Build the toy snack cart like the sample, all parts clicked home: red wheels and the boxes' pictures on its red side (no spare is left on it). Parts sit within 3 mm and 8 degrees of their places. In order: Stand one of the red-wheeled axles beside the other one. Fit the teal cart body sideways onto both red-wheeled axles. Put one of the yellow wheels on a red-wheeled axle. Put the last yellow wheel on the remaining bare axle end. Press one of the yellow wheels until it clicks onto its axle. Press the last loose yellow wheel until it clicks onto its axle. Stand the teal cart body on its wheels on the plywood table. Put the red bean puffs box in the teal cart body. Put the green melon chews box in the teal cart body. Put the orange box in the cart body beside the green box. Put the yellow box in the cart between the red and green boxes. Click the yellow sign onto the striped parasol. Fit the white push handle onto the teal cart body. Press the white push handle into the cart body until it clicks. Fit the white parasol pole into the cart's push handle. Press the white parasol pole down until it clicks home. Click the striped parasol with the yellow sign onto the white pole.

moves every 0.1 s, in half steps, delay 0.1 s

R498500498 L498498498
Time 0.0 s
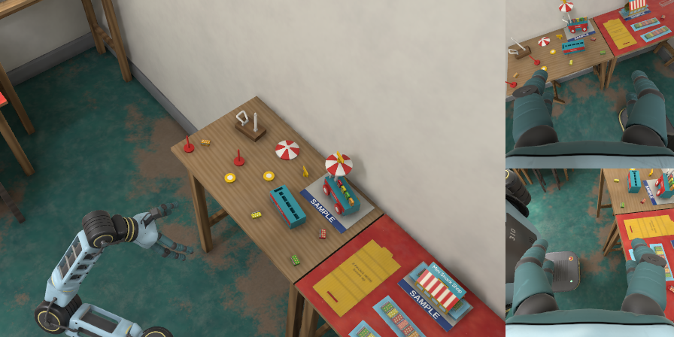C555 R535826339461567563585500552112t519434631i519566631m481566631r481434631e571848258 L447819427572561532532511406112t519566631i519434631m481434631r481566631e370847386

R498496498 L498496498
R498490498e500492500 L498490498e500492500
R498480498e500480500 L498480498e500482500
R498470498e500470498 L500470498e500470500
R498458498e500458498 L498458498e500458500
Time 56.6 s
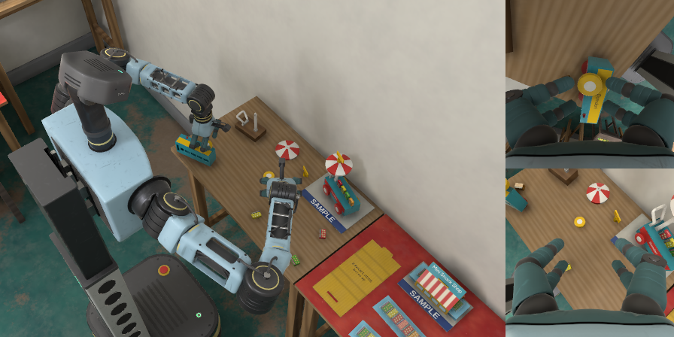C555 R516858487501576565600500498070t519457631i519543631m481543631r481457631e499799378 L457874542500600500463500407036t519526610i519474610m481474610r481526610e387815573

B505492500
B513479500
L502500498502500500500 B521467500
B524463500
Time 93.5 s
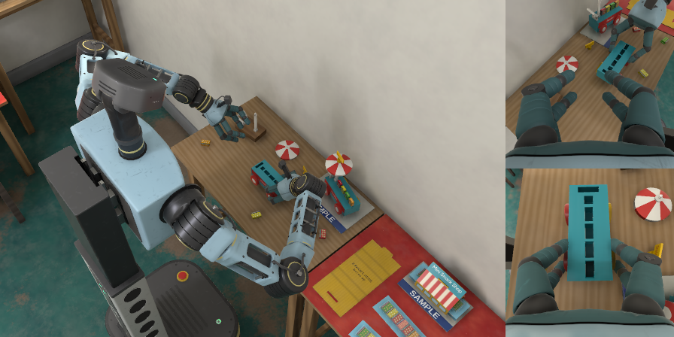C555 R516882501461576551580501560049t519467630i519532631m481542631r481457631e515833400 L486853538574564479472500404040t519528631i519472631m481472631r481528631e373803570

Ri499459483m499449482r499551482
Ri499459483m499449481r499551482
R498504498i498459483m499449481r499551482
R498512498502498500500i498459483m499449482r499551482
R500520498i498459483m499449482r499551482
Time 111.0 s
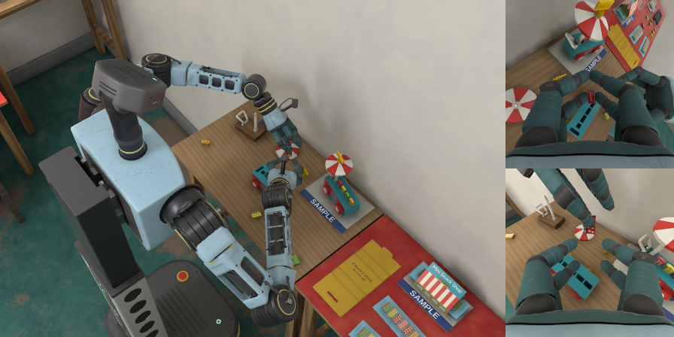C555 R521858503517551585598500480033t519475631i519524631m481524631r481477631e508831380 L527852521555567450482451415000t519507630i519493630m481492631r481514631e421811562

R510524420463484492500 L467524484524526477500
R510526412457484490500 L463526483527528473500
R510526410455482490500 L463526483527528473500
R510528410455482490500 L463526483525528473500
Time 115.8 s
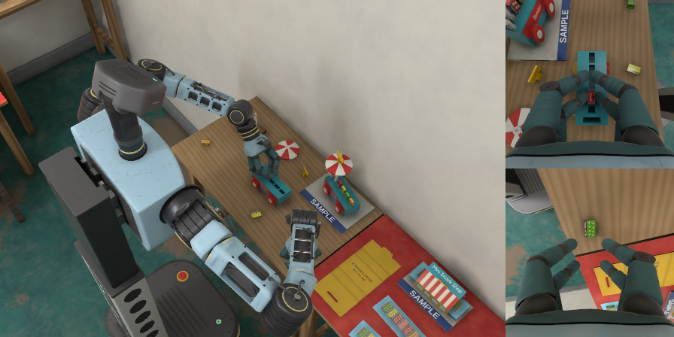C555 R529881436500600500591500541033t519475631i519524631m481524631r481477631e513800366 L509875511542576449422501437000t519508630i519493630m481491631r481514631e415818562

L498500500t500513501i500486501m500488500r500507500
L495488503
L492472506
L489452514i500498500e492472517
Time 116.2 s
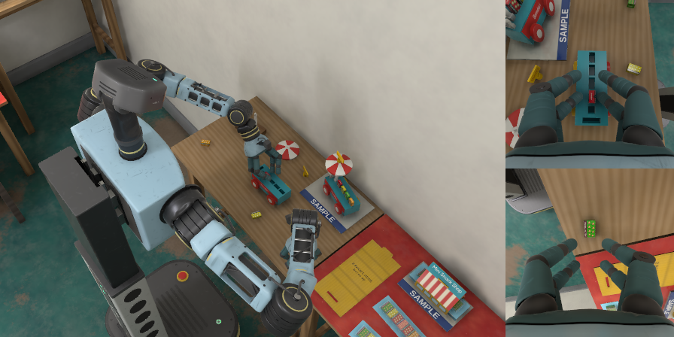C555 R529881436500600500591500541033t519475631i519524631m481524631r481477631e513800366 L509874511542576449422501437025t519520631i519480631m481480631r481521631e414817563

L484442515500500502500e487468520
L487452511
hold
L495488503
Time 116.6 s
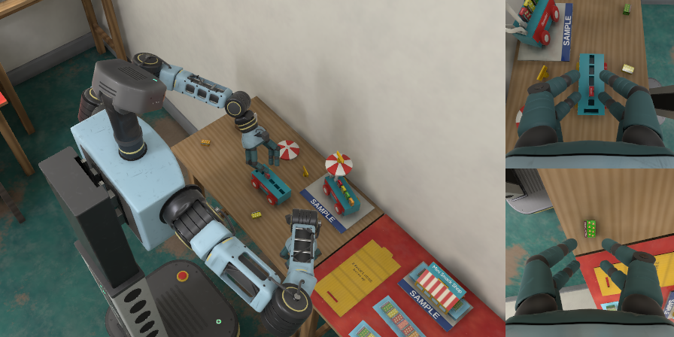C555 R529881436500600500591500541033t519475631i519524631m481524631r481477631e513800366 L507866513541576449422500437026t519521631i519479631m481479631r481521631e413813565

hold
hold
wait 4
R498518500500498500500
R498536498500496500500
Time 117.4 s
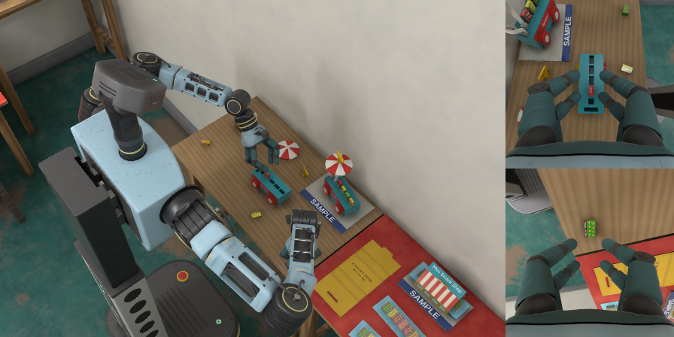C555 R529881436500600500591500541033t519475631i519524631m481524631r481477631e513801366 L507866513541576449422500437026t519521631i519479631m481479631r481521631e413813566

R498546498
R498544498
R498540500
R498534500
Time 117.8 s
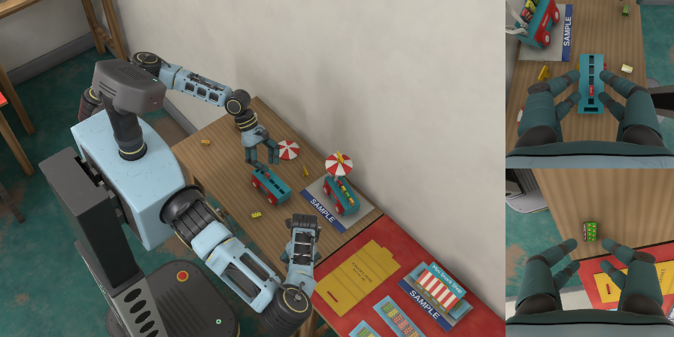C555 R529888436500600500591500542033t519475631i519524631m481524631r481477631e513805367 L507866513541576449422500437026t519521631i519479631m481479631r481521631e413813566

R496524501
hold
hold
hold
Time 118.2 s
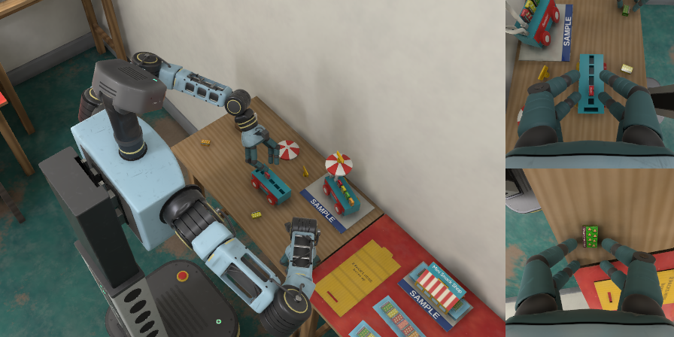C555 R529892436500600500591500542033t519475631i519524631m481524631r481477631e513807368 L507866513541576449422500437026t519521631i519479631m481479631r481521631e413813566

hold
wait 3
Rt500511500i500489500m500489500r500511500 L495476513493486503500
L490454524486474507500
Rt500506500i500494500m500495500r500505500 L488434536481462510500
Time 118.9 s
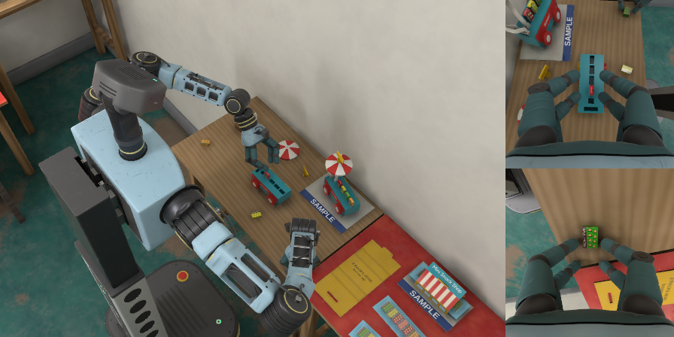C555 R529892436500600500591500542019t519483631i519518631m481518631r481483631e513807368 L507863515543575450426497433026t519521631i519479631m481479631r481521631e411812567

Rt500503499i500494498m500494498r500506498 L487428540479458512500
Rt500507497i500487495m500489496r500511496 L487426540479456512500
Rt500512495i500481492m500483493r500518492 L487428540477458511500
Rr500514493 L489426541477458511500
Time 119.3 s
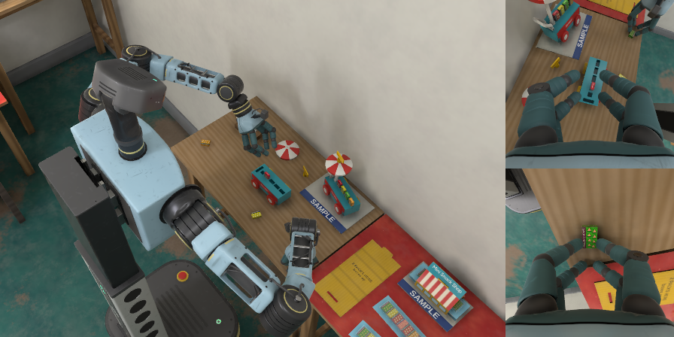C555 R529892436500600500591500542015t519484630i519515630m481507628r481493628e513807368 L505852521550572452444484418026t519521631i519479631m481479631r481521631e404808570

Rt500513495i500481492m500490495r500510495 L491430541477458511500
Rm500491496 L509448543475458511500
R498494500 L531470546473460510500e506490501
R499474506502500500500t500512496 L550488544473460510500e523496497
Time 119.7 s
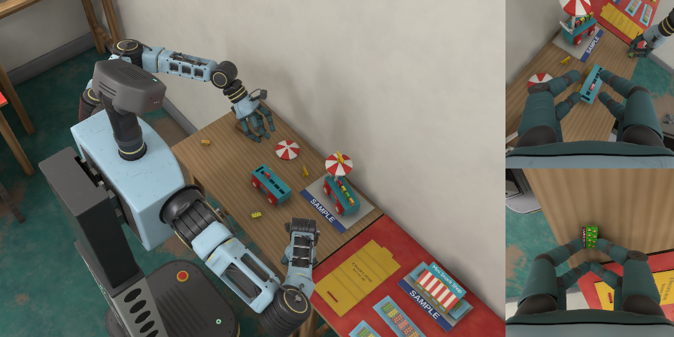C555 R529892436500600500591500542014t519485630i519515630m481506627r481495627e513807368 L506842528556569455466469411026t519521631i519479631m481479631r481521631e401805571

R500450518506502499500 L560500536471460510500
R500442553520506502500 L563506518472460508500
R497444587532512505500 L568508499472460508500
R497450614541516507500 L569512483472460508500
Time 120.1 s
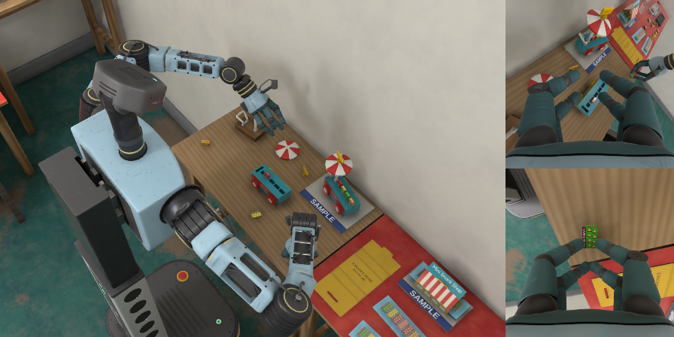C555 R529884443499600508592498539014t519485630i519515630m481506627r481494627e513805368 L517843533562565457488453412026t519521631i519479631m481479631r481521631e407806570

R496454626545518508500 L567512474474462508500
R497456631548518507500 L548510478481472504500
R495458632548516507500 L526504485489484502500
R495458632549516509500e507548541
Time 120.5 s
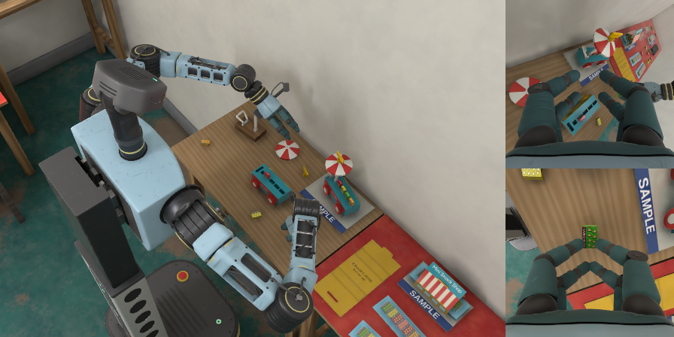C555 R529877464497594533595493529014t519485630i519515630m481506627r481494627e515812372 L526844529567563460504443418026t519521631i519479631m481479631r481521631e414807567

R494456634549516511500e508550547
R497458633548516513500 L498500500
R497458633548516513500
R497458633548514513500
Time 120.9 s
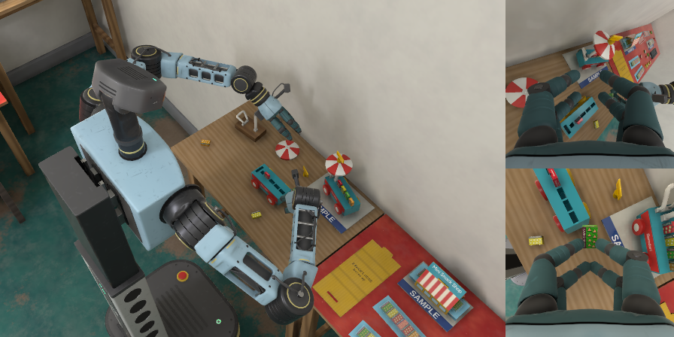C555 R529870486495582556598493519014t519485630i519515630m481506627r481494627e516821380 L527844529567563460505442418026t519521631i519479631m481479631r481521631e414807567

R495458632550514513500
R494458634550514513500
R494462626546514514500
R496472591535510510500
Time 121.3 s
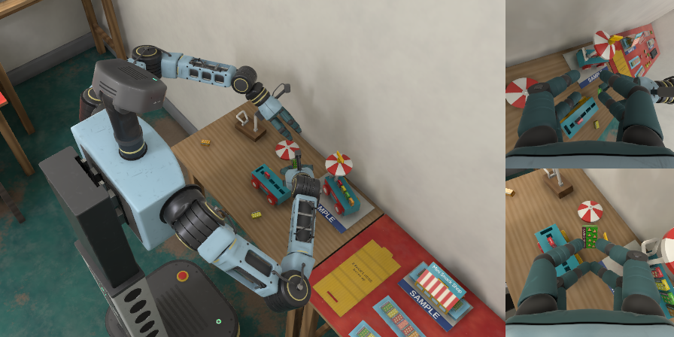C555 R529863508494564576599497510014t519485630i519515630m481506627r481494627e515830392 L527844529567563460505442418026t519521631i519479631m481479631r481521631e414807567

R497484551
hold
hold
hold
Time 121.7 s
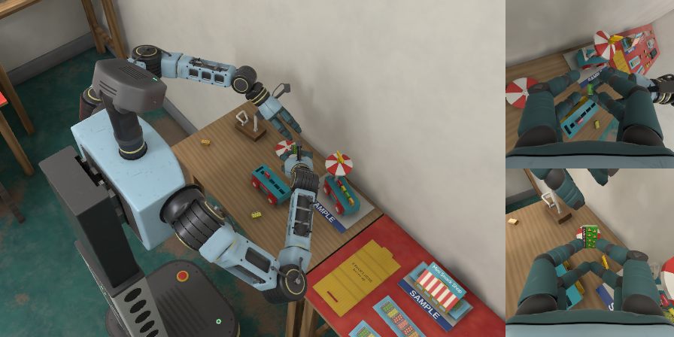C555 R528861515495557582600499507014t519485630i519515630m481506627r481494627e514833395 L527844529567563460505442418026t519521631i519479631m481479631r481521631e414807567

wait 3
R498498500
hold
hold
L507514487506498499500
L514528476512498501500
L521538470
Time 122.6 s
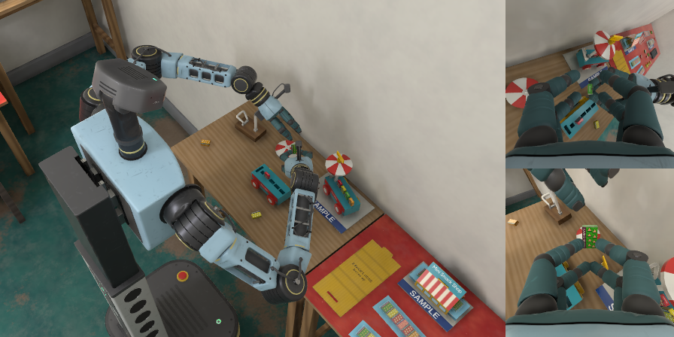C555 R528861515495557582600499507014t519485630i519515630m481506627r481494627e514833395 L527846529567563461505444418026t519521631i519479631m481479631r481521631e416807566

L521536472
L515526481
L505514489502500500500
hold
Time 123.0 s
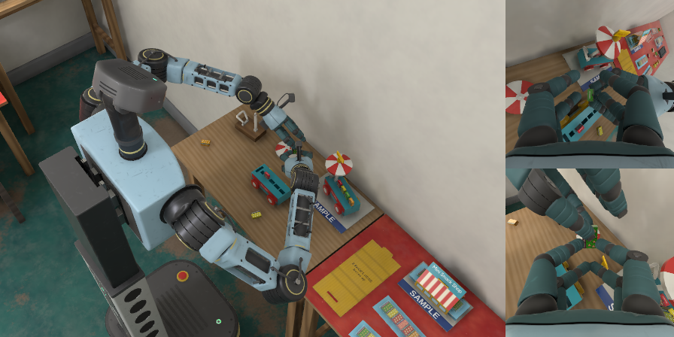C555 R529861515495557582600499507014t519485630i519515630m481506627r481494627e514833395 L530851525567565464506447416026t519521631i519479631m481479631r481521631e420809564

hold
hold
hold
Lt500495500i500506500m500505500r500495500
hold
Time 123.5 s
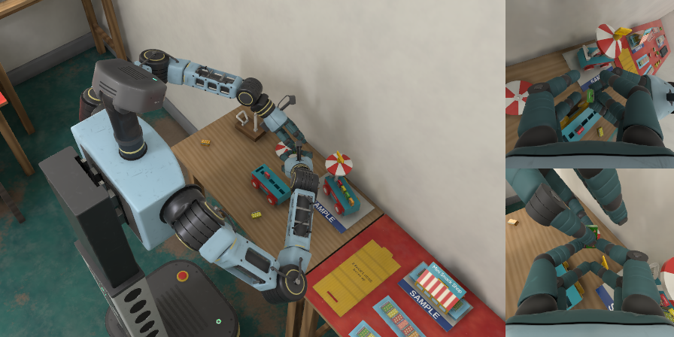C555 R529861515495557582600499507014t519485630i519515630m481506627r481494627e514833395 L530852524567565464506447415024t519520631i519480631m481479631r481521631e420809564

Lt500495500
Lt500495500i500506500m500505500r500495500
Lt500495500i500506500m500505500r500495500
Lt500495500i500506500m500505500
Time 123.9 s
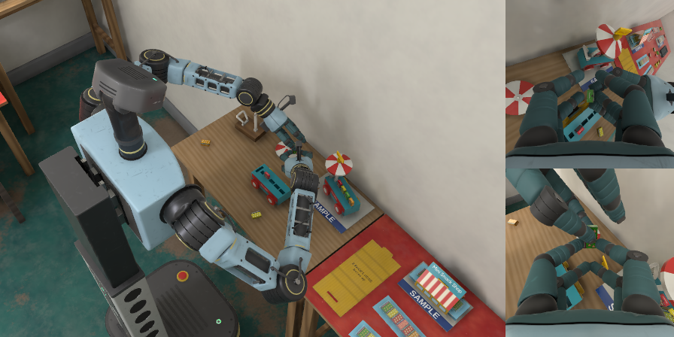C555 R529861515495557582600499507014t519485630i519515630m481506627r481494627e514833395 L530852524567565464506447415010t519513631i519487631m481485631r481515631e420809564

Lt500495500i500506500m500505500r500495500
Lt500495500i500506500m500505500r500495500
Lt500495500i500506500m500505500r500499500
Lt500498499i500502499m500502499r500498499
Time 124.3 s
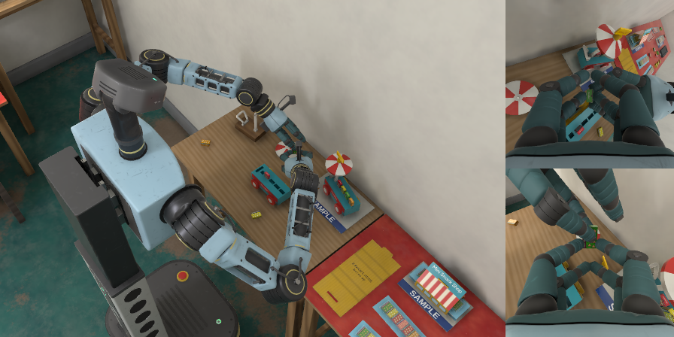C555 R529861515495557582600499507014t519485630i519515630m481506627r481494627e514833395 L530851524567565464506447415000t519508631i519493632m481489632r481512632e420809564

Lt500497498i500506497m500507497r500493497
Li500505497m500506497
Lt500498499i500504498m500505498r500494498
Lr500494498
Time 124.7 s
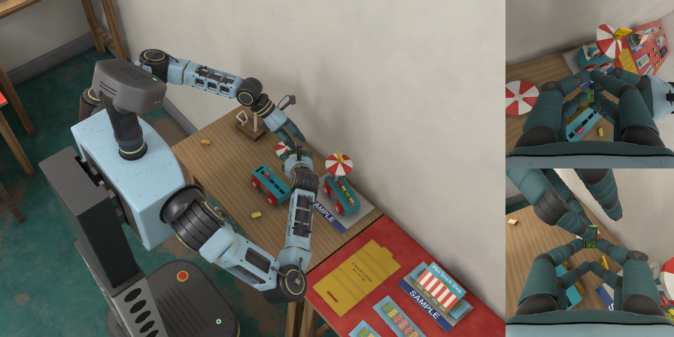C555 R529861515495557582600499507014t519485630i519515630m481506627r481494627e514833395 L530851524567565464506447415000t519507630i519494631m481490631r481512631e420809564

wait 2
R498498498t500506498i500490497m500496498r500505498
Rt500501500i500501500m500501500r500501500
R499498496t500498500i500502500m500502500r500498500
R499496494t500496500i500504500m500504500r500496500
R499490479t500492500i500507500m500510502r500489502
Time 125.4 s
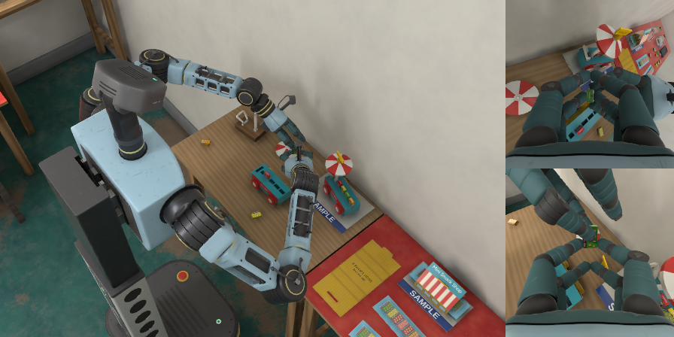C555 R529861514495557582600499507019t519483631i519518631m481509628r481493627e514833395 L530852524567565464506447415000t519507630i519494631m481490631r481512631e420809564

R500484465t500492500i500507500m500512502r500487502
R500478453t500495500i500504500m500512503r500487503
R501478449r500491502
R500482463m500505501
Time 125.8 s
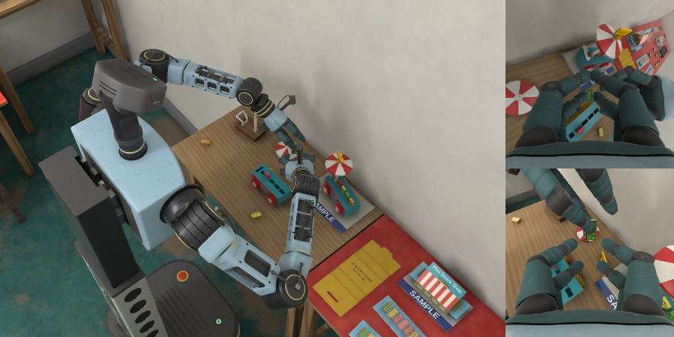C555 R529858508495557582600498507032t519476631i519524631m481521630r481479630e514830388 L530851524567565464506447415000t519507630i519494631m481490631r481512631e420809564

Rm500503501r500497501
hold
hold
Rm500501500r500499500
hold
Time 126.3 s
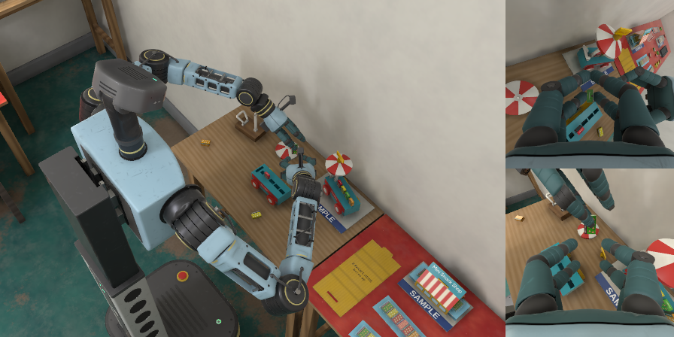C555 R529857506495557582600499507032t519476631i519524631m481524631r481476631e514828386 L530852524567565464506447415000t519507630i519494631m481490631r481512631e420809564

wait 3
Lt500499499i500503498
hold
hold
R494500464496500499500t500501500i500497500m500497500r500502500 L490506490510512494500t500498500
R488500427494502501500t500505499i500491498m500491498r500509498 L484514480519522488500e493500503
R482500398492502500500t500501500i500497500m500497500r500503500 L478522470526532483500
R480498389490500500500t500506498i500491497m500491497r500510497 L475522466529534480500t500498499
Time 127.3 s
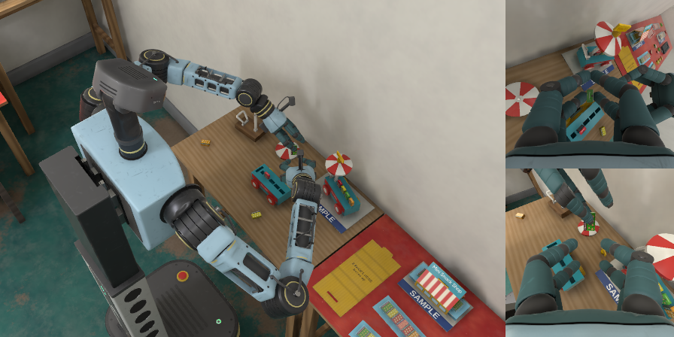C555 R528857499495559581600499506025t519478630i519520630m481520630r481480630e513823378 L529853523567565463498452412000t519507631i519494630m481490631r481512631e419809564

R479500386489500502500t500501500i500499500m500498500r500502500 L473524465529536480500
R479500393489500502500t500500501i500503501m500503501r500497501 L473524465529536480500
R484500425 L475524468529536480500
R489500459 L475524468529536482500
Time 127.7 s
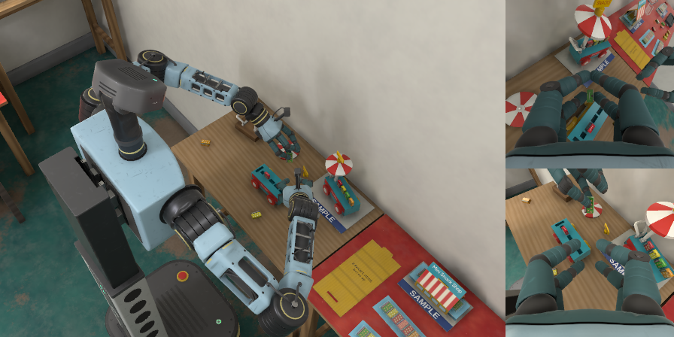C555 R525857481496563578600500506023t519479631i519518630m481518630r481482630e511803365 L525857517566564461476469408000t519507630i519494630m481490631r481512631e417811564

L475524468529534480500
L475524468529534480500
R496498499498500500500 L473524465529534480500
R496498499 L473522465529536480500
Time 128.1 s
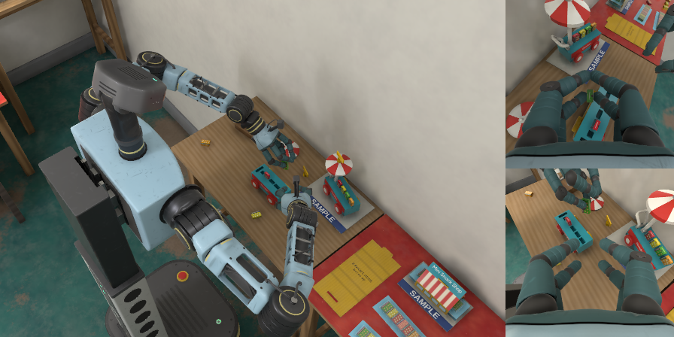C555 R525857478495564577600500506026t519479631i519521631m481521631r481479631e511800364 L522861512566563458456488411000t519507630i519494630m481490631r481512631e416812564

L473524465529536480500e500500500
L475524468528536478500
L475524468528534478500
L475524468528534478500
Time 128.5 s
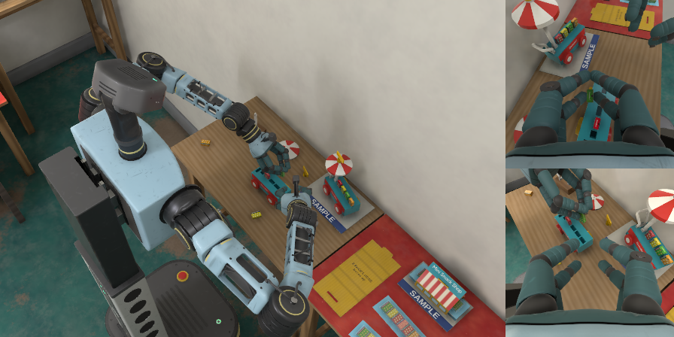C555 R525857478496564576600500506026t519479631i519521631m481521631r481479631e511800364 L518865506565562455438508422000t519507630i519494630m481490631r481512631e416813564

L473524465528534478500
L475522468527534479500
L481516475520524486500
L489508487
